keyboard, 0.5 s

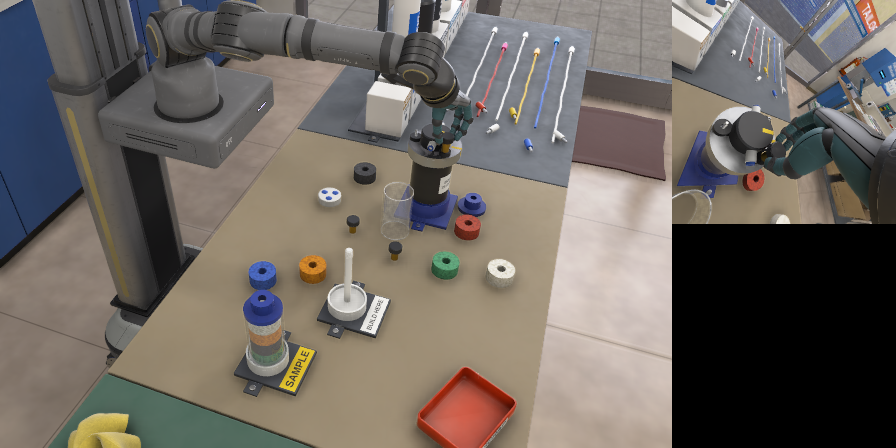R 211 628 962, 0 100 0, 79 0 61, 23, tips 14 20 105, 18 57 105, 3 55 105. Base. Camera 830, 1 66 75, 100 -1 0

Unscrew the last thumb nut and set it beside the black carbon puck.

> a1 f2 w1 e52 j1 z9 thumb -1 -3 0 index 0 3 1 middle 0 6 0
